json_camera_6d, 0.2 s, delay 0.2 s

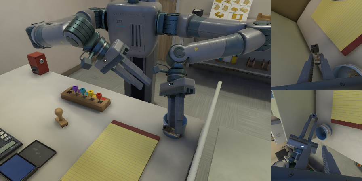R 26 -25 627, 74 57 36, -59 29 75, 34. L 130 131 604, -7 98 -18, -49 13 86, 21. Base. Camera 531, 1 -84 -54
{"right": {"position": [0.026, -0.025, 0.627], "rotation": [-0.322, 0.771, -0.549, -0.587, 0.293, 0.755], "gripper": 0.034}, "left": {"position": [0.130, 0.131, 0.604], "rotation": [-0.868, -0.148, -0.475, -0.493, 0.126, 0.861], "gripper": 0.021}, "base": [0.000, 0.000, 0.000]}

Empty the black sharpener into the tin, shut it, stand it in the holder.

{"right": {"position": [0.095, 0.015, 0.642], "rotation": [-0.483, 0.570, -0.665, -0.591, 0.349, 0.727], "gripper": 0.034}, "left": {"position": [0.161, 0.100, 0.647], "rotation": [-0.787, -0.455, -0.416, -0.577, 0.306, 0.757], "gripper": 0.000}, "base": [0.000, 0.000, 0.000]}
